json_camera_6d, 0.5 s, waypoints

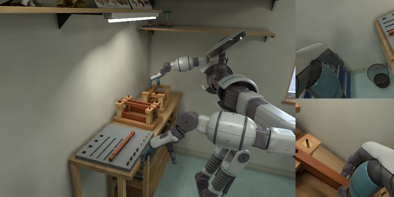R 67 -108 2277, -3 92 39, -96 -13 24, 16, tips 21 40 153, 30 76 154, 5 76 154. L 54 291 1044, -2 93 37, 100 1 2, 119, tips 22 14 152, 30 -130 154, 6 -130 154. Base. Camera 920, 2 -93 -37
{"right": {"position": [0.067, -0.108, 2.277], "rotation": [-0.266, 0.366, -0.892, -0.964, -0.125, 0.236], "gripper": 0.016, "thumb": [0.021, 0.040, 0.153], "index": [0.030, 0.076, 0.154], "middle": [0.005, 0.076, 0.154]}, "left": {"position": [0.054, 0.291, 1.044], "rotation": [-0.018, -0.369, 0.929, 1.000, 0.015, 0.025], "gripper": 0.119, "thumb": [0.022, 0.014, 0.152], "index": [0.030, -0.130, 0.154], "middle": [0.006, -0.130, 0.154]}, "base": [0.000, 0.000, 0.000]}

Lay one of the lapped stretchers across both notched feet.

{"right": {"position": [0.067, -0.106, 2.279], "rotation": [-0.265, 0.367, -0.892, -0.964, -0.125, 0.235], "gripper": 0.001, "thumb": [0.022, 0.061, 0.146], "index": [0.030, 0.064, 0.150], "middle": [0.006, 0.067, 0.150]}, "left": {"position": [0.054, 0.291, 1.044], "rotation": [-0.017, -0.368, 0.930, 1.000, 0.014, 0.024], "gripper": 0.119, "thumb": [0.022, 0.014, 0.152], "index": [0.030, -0.130, 0.154], "middle": [0.006, -0.130, 0.154]}, "base": [0.000, 0.000, 0.000]}
